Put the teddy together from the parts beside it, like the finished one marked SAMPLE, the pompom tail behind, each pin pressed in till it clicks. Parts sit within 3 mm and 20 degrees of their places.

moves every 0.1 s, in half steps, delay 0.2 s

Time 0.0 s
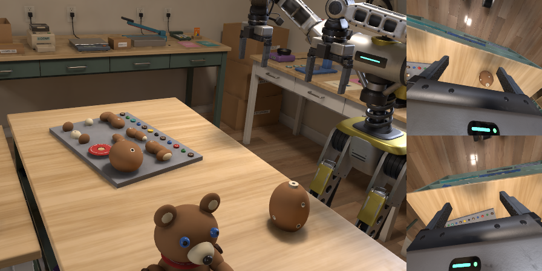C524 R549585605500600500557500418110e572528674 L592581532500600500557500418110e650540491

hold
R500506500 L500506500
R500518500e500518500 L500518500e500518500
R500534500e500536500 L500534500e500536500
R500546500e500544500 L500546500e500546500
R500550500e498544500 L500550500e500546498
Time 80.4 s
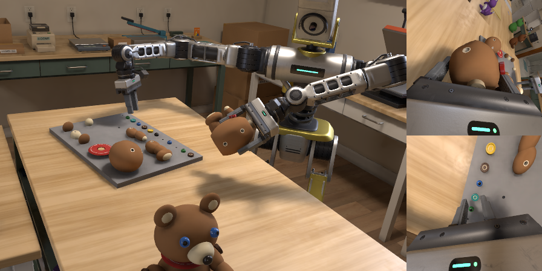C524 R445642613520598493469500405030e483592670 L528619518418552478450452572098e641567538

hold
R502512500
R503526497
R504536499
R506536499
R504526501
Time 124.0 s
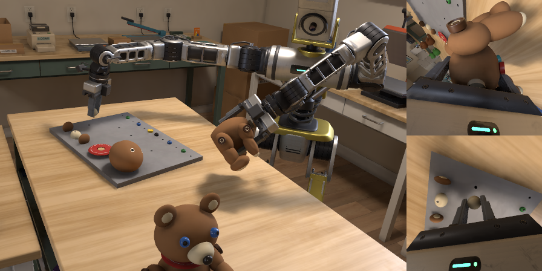C524 R418636589489599500522502598028e475586640 L528619518425566493550548428098e625549553

R612462428485474473500
R614460428483474473500
R614458428483474473500e501486487
R616458427481474474500
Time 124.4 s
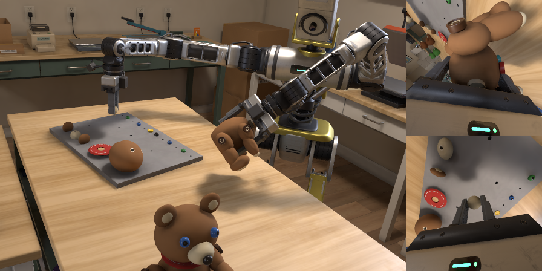C524 R439629576506599490506510599028e475585641 L528619518425566493550548428098e625549553

R616458427479474474500
R614460428479474474500
R613458426478474477500
R613458426476476477500
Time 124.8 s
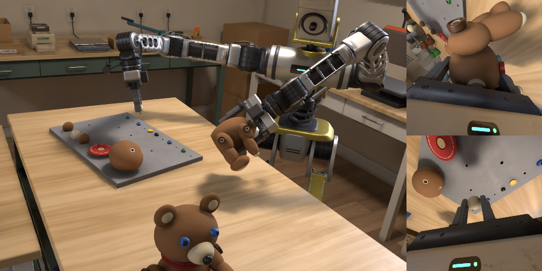C524 R463620560526594479490524597028e475583637 L528619518425566493550548428098e625549553

R614456428476478477500
R614456428474478478500e504490468
R612456428472478480500e506488466
R608456431472478480500e507492463
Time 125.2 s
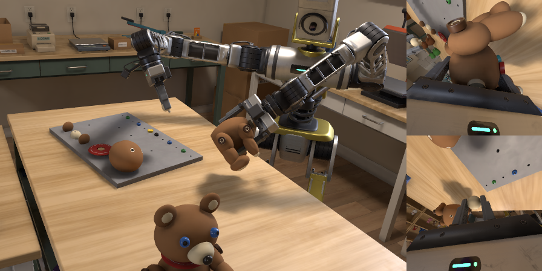C524 R490609542547582468478546586028e476581630 L528619518425566493550548428098e625549553

R600464438475482482500
R583476446480486485500
R560492460485492491500
R541506473493496496500
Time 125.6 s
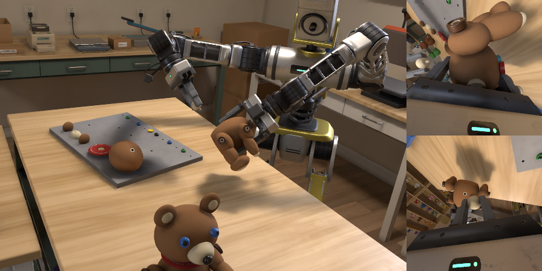C524 R510603529560570462474562574028e477580621 L528619518425566493550548428098e625549553

R523512486
R513510493
hold
R502502500498500500500
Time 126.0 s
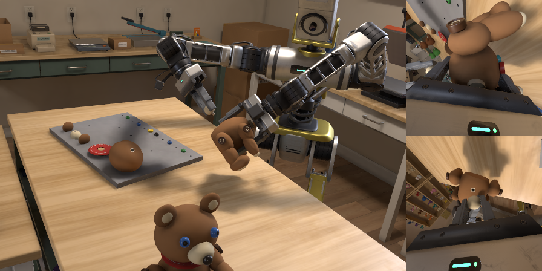C524 R515605526561569461474564572028e478581618 L528619518425566493550548428098e625549553

hold
hold
hold
R499506494
R499516486
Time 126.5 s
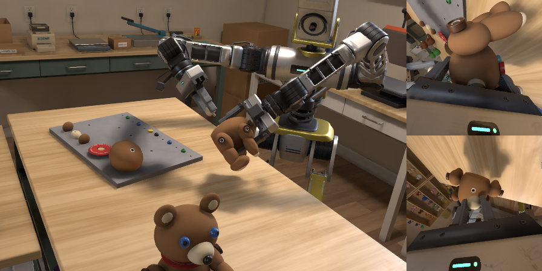C524 R515605526561569461474565572028e478581619 L528619518425566493550548428098e625549553

R501522479502500500500
R503524479
R507520486
R511514493
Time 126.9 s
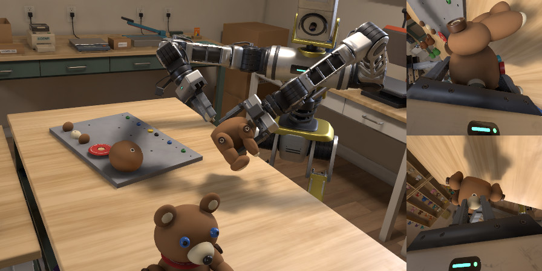C524 R515609522562569461474564572028e479582615 L528619518425566493550548428098e625549553

R514510497
R516512496 L500496500
R517512496 L492490502500502502500
R519514495 L483482506500502506500
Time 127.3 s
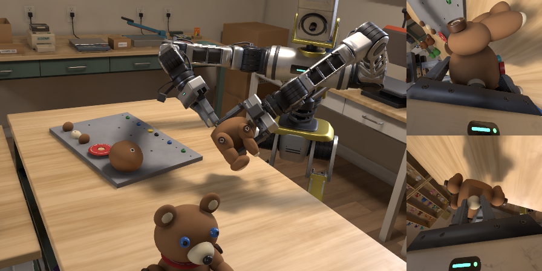C524 R517612521561569461474564572028e479583614 L528620518426567493550548428098e625549553

R517514496 L480480509500502508500
R522518497 L478476512
L479478514500504508500
R522518498
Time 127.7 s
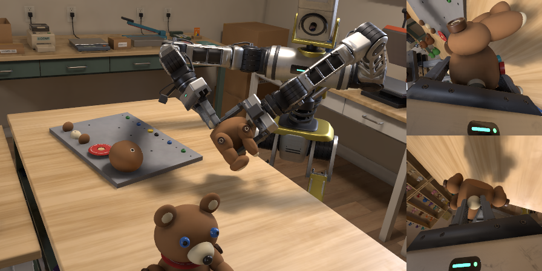C524 R518612520561568459475565572028e479583614 L528619517426567492551548429098e624549553

R516514500 L488484509500504506500
R511508501 L496490507499504504500
R503502503 L501496504499504502500
R495498505 L503500503
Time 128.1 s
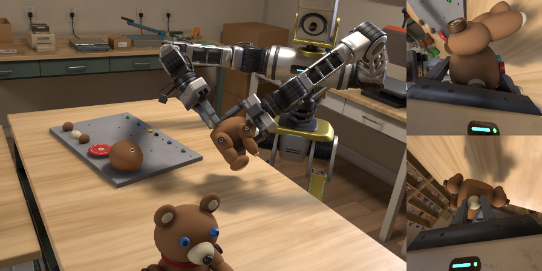C524 R518612520561568460475565572028e479583614 L528619518426566492551549429098e624549553

R493498504 L504500501500502500500
R494498501500498502500
R494496501
hold
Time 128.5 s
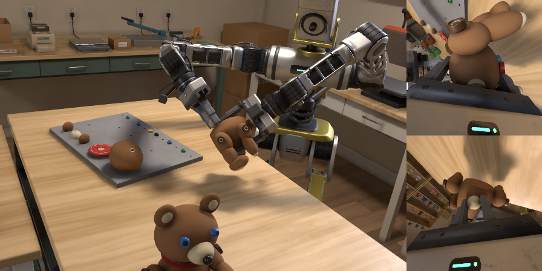C524 R518612521562568461474564572028e479583614 L528619518425566493550549429098e625549553

R494498501500500502513
hold
hold
hold
R500498502
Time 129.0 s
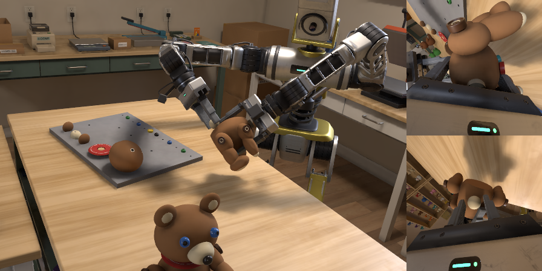C524 R517612521561569461474564572041e479583614 L528619518425566493550549428098e625549553

hold
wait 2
R495494503
R487488507
R471480516499500504500
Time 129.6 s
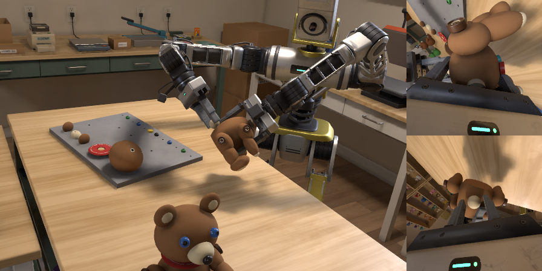C524 R516611521561569461474564572041e479583614 L528619518426566493550549428098e625549553

R450478523496498509500
R421494530493498522500
R395518535493498537500e491490537
R377536537492496550500e491492546
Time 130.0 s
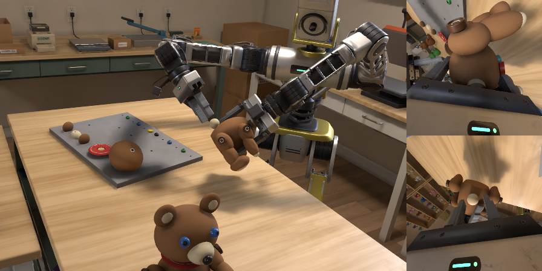C524 R506608526555573460468563570041e478582619 L528619518426566493550549428098e625549553

R367548538490494556540 L500496500500498502500
R363554537492494560540 L493492496504490507500
R361556537495494561540 L485486491512480514500
R361554539499492560521 L475474482520466524500
